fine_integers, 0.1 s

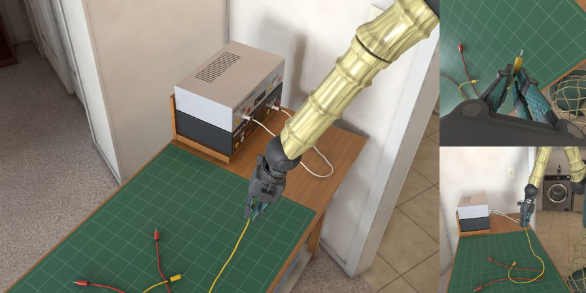R 639 -225 155, 27 -1 -96, -96 -1 -27, 10. Camera 599 560 1105, 12 -73 -68, -99 -16 0
63907,-22522,15519,-20896,20719,-3058,1039

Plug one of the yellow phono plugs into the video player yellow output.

60274,-27548,14994,-22868,19902,-2677,0
